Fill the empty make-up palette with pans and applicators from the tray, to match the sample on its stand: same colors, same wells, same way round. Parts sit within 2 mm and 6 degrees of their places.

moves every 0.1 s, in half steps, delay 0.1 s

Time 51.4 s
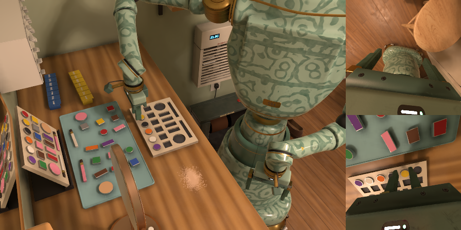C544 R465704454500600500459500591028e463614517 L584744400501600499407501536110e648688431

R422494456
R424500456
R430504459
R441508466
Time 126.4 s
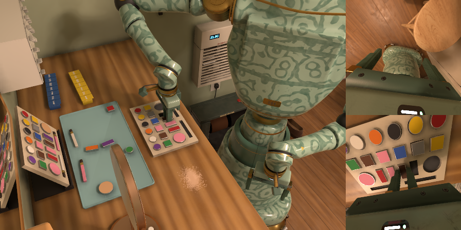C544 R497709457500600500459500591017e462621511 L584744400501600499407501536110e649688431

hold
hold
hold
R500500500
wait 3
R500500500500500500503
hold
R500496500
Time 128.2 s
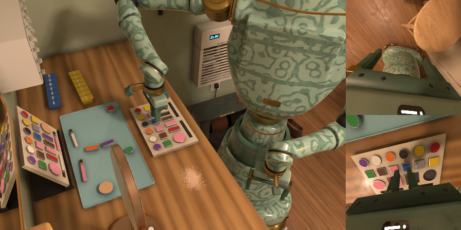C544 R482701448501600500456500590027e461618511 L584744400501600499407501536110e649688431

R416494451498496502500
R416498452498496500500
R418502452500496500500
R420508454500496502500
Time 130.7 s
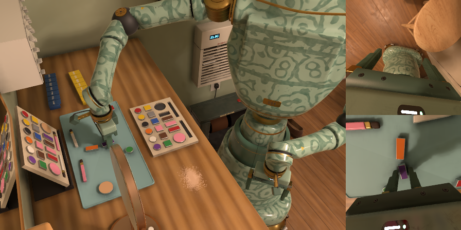C544 R446710426500600501448500586027e461630493 L583744400501600499407501536110e649688431

hold
R502498502500500500500
hold
R500498500
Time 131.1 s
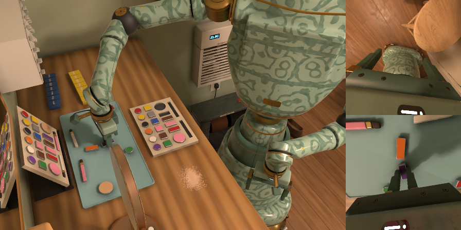C544 R446709427500600500448500585017e461629493 L584744400501600499407501536110e649688431

R500486500
R504474502
R517472514500502500500
R534476525
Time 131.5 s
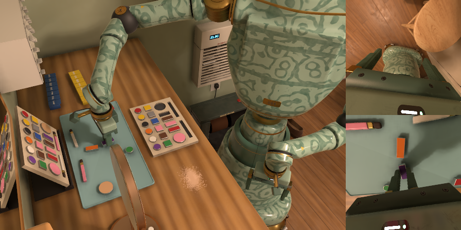C544 R446706427500600500448500586017e461627496 L583744400501600499407501536110e649688431

R554478542500504500500
R571480553
R578484560500504498500
R578490560500506498500
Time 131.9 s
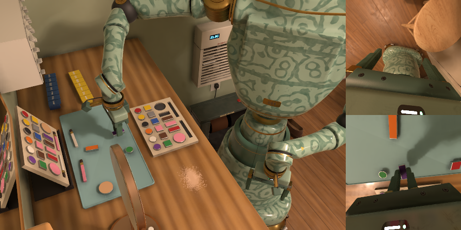C544 R459702436499600499450500587017e461621507 L584744400501600499407501536110e649688431

R578496562502506498500
R580498560502504498500
R580502560500504498500
R578506560500504500500
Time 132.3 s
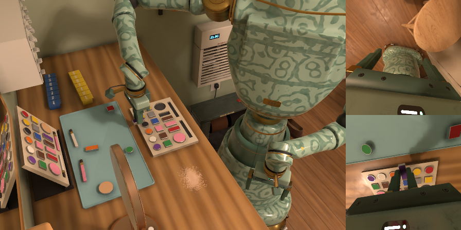C544 R475701449500600500453500588017e462615515 L584744400501600499407501536110e649688431

R573510555500504500500
R567514551500506498500
R550516539
R533516527502504498500
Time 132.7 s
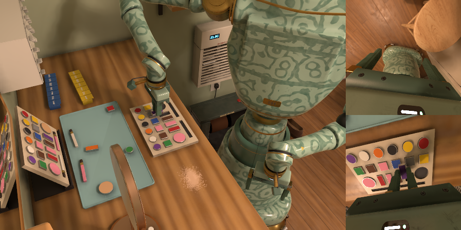C544 R490703461500600500457500590017e463612518 L584744400501600499407501536110e649688431

R521512514
R510506505500502500500
R502502502500502500500
hold
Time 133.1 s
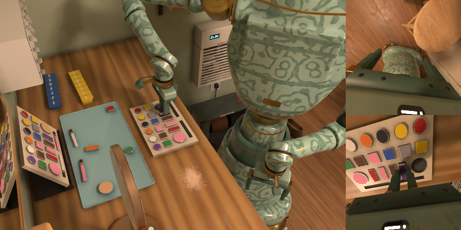C544 R494706463500600500458500591017e463613518 L584744400501600499407501536110e649688431

hold
R500498500
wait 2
R500504500
R500508502
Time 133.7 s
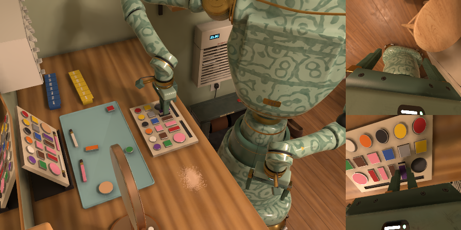C544 R493706464500600500459500591017e463613518 L584744400501600499407501536110e649688431

R500510502
R500510500
R500510500
R500508500
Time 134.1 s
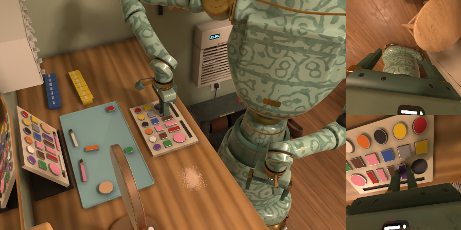C544 R493708464500600500459500591017e463615517 L584744400501600499407501536110e649688431

R500506500
hold
hold
R500500500500500500503
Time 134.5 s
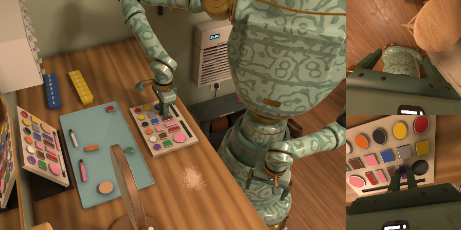C544 R493709464500600500459500591017e463615517 L584744400501600499407501536110e649688431

hold
R500498500
R502488500
R500476498
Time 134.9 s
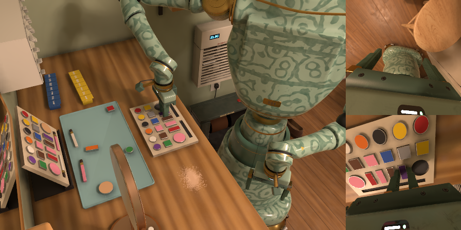C544 R493709464500600500459500591020e463615517 L584744400501600499407501536110e649688431

R490474481
R478476458
R465478430
R454480413500500500533
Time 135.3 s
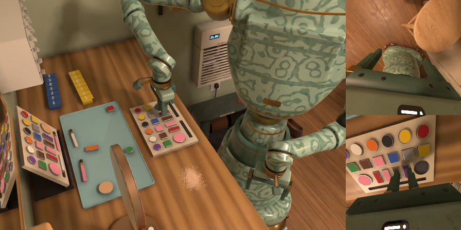C544 R490703457500600500459500591020e462616515 L584744400501600499407501536110e649688431

R449482405e490536443
R449486403e490532435
R449490403
R449494403
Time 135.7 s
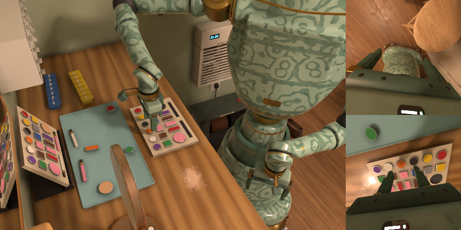C544 R479700437501600501459500591053e460623501 L583744400501600499407501536110e649687431

R449496403
R449498403
R447500402
R447504402
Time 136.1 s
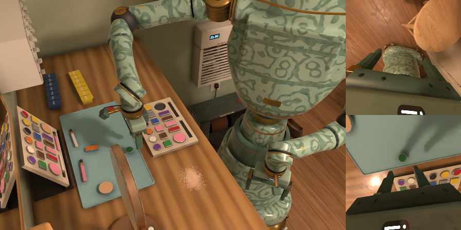C544 R469699416501600501459500591053e462630484 L584744400501600499407501536110e649687431

R449506403
R449510405
R451516411
R456518419
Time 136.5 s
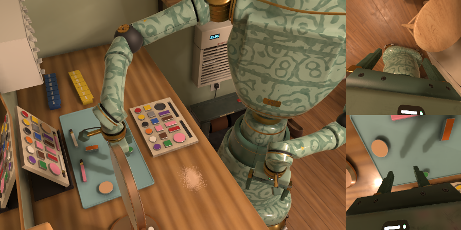C544 R458701395502600501459500591053e469635462 L584744400501600499407501536110e649687431

R466518438
R476518457
R486512477
R493508491
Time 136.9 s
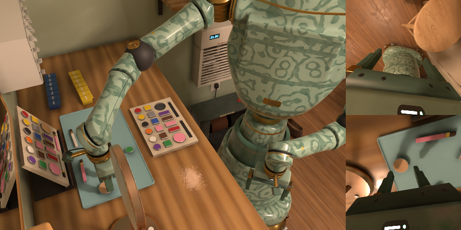C544 R452704383502600501459500591053e478635448 L584744400501600499407501536110e649687431

hold
hold
R498500502
hold
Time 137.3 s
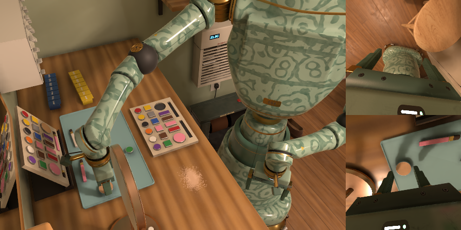C544 R451705382500600501459500591053e478636448 L584744400501600499407501536110e649687431

hold
hold
R500508502
R500516502
R500518500
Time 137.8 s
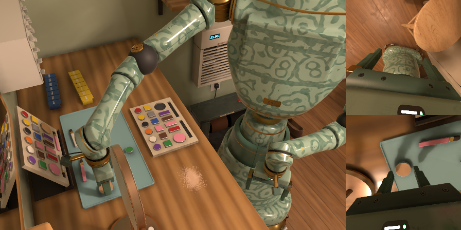C544 R451707382500600501459500591053e479636447 L584744400501600499407501536110e649687431

R500512500
R502506500
R500502500
R500502500
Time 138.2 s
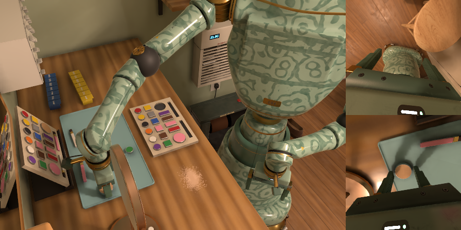C544 R451709382500600501459500591053e480637446 L584744400501600499407501536110e649687431

hold
hold
R500498500498500500488
hold
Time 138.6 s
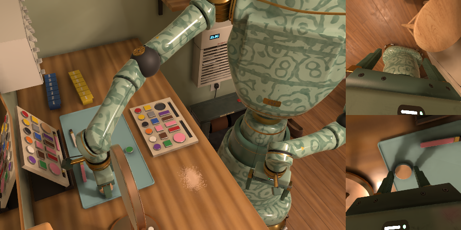C544 R451709382500600500459500591043e480637446 L584744400501600499407501536110e649687431

R500498502
hold
R502496502
R502486500
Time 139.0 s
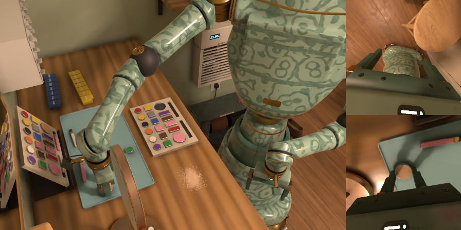C544 R451709382500600500459500591043e479637447 L584744400501600499407501536110e649687431

R502474502
R508472521
R518478544e451492569
R529482571e443488593
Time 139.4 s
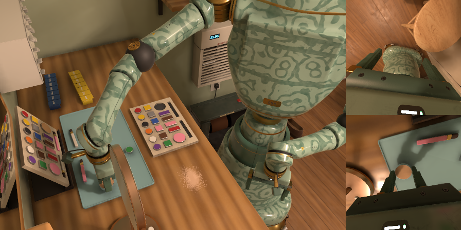C544 R453704386500600499459500591043e473636455 L584744400501600499407501536110e649687431

R539482590
R542484601
R544488601502500498500
R544490599
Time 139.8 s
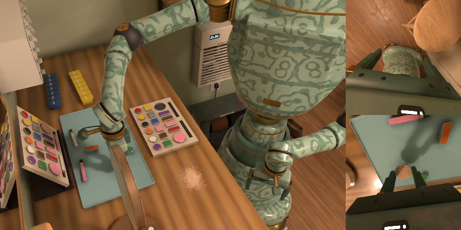C544 R461701406499600499459501591043e463632478 L584744400501600499407501536110e649688431

R544492599
R542496601
R542498601
R542498599
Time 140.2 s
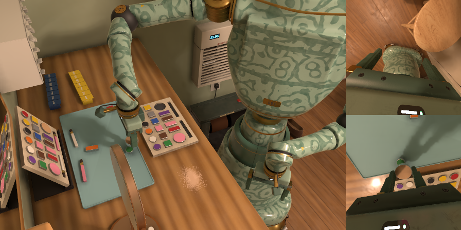C544 R470700427499600499459500591043e460626497 L584744400501600499407501536110e649688431

R542500599
R542504601
R542506601
R542508599
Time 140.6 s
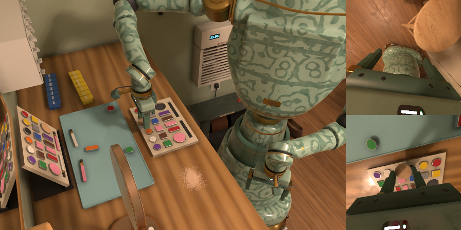C544 R478700448500600499459500591043e462616513 L584744400501600499407501536110e649688431

R543510597
R539512592
R534514582
R528516563
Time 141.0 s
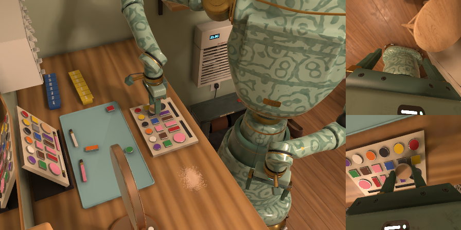C544 R486703467500600500459500591043e465607524 L584744400501600499407501536110e649688431

R520514544
R510510525
R503504510
R502502504
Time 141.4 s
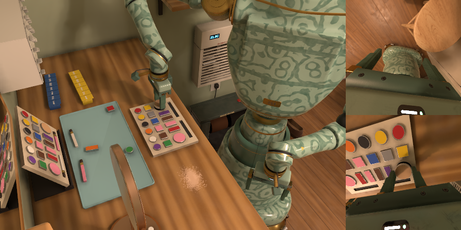C544 R489706474500600500459500591043e466604525 L584744400501600499407501536110e649688431

hold
hold
hold
R500502500
R498506500
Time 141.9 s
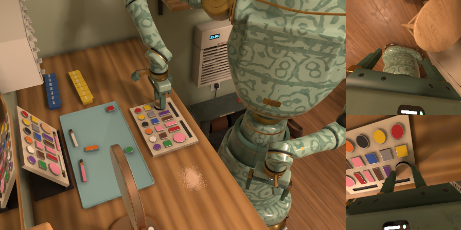C544 R489706474500600500459500591043e466605525 L584744400501600499407501536110e649688431

R498510500
R500510500
R500510500
R500508500
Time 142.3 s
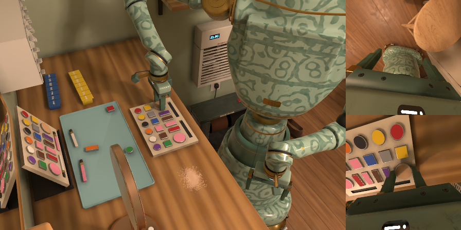C544 R489708474500600500459500591043e466606524 L584744400501600499407501536110e649688431

R502506500
hold
hold
hold
R500500500500500500504
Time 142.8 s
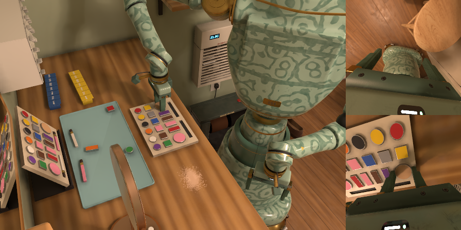C544 R489709474500600500459500591043e466607524 L584744400501600499407501536110e649688431

hold
R500494500
R500480500
R490474495500494500500
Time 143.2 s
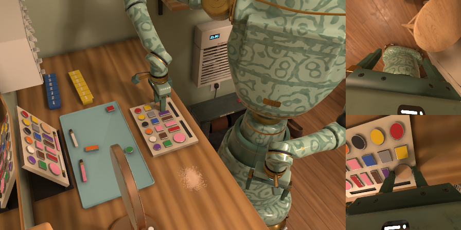C544 R489708474500600500459500591047e466605525 L584744400501600499407501536110e649688431

R471476485500480500500e507494513
R448480473500468500500
R428480461500458500500
R416482453500454500472
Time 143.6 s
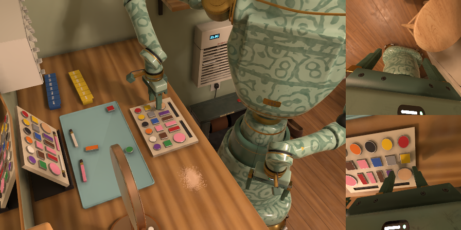C544 R481703470500600500444500583047e467605526 L584744400501600499407501536110e649688431

R412484451500454500500
R412488451500454500500
R410492453500452500500
R410496451500452500500
